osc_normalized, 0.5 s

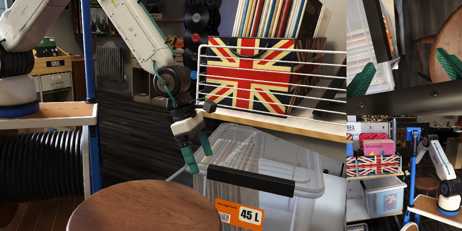R 669 541 399, 24 32 -91, 80 -60 0, 110. Camera 1333 303 726, -93 22 -28, 22 97 2

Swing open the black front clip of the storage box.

[0.093, 0.241, -0.148, -0.003, 0.002, 0.010, -1.00]
